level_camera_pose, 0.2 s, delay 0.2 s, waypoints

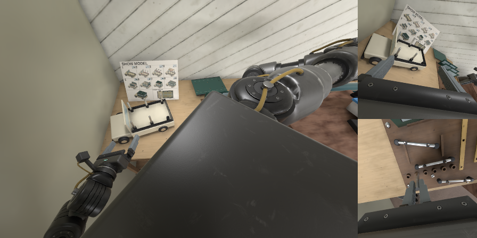R 290 608 394, 1 100 0, 100 -1 7, 11. L -223 470 191, 7 38 92, 93 -36 8, 110. Base. Head -52 57. Camera 787, 0 84 54, 100 0 0
R573652348501600500600499507011 L444617298507538592593464508110 B500500500 E500500

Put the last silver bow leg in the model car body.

R548650351501600500600499507000 L444618298507537593593464508110
